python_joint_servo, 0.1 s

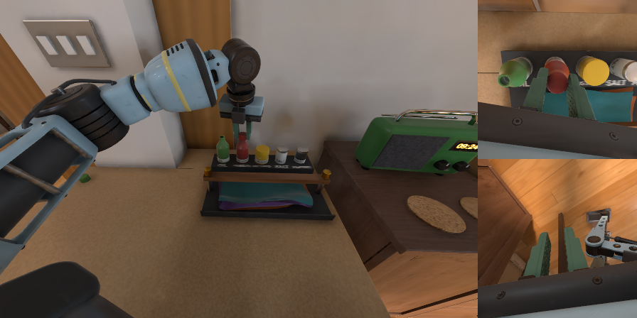R joints 142 111 -85 144 -78 105 -56, 269 -430 62, 1 0 -100, -100 -1 -1, 20. L joints 137 29 -82 77 83 -96 55, 662 185 132, 24 4 -97, 13 -99 -1, 26. Torso joints 228. Base. Head 22 38. Camera 248 32 378, 73 29 -62, 37 -93 0
right.servo_j([2.485, 1.934, -1.484, 2.511, -1.358, 1.827, -0.976])
right.gripper.move(0.020)
left.servo_j([2.396, 0.498, -1.439, 1.347, 1.457, -1.679, 0.963])
left.gripper.move(0.026)
torso.move(0.228)
base.move(0.000, 0.000, 0.000)
head.move(0.382, 0.663)

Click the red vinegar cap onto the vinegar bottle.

left.servo_j([2.389, 0.500, -1.440, 1.352, 1.453, -1.674, 0.965])
left.gripper.move(0.000)
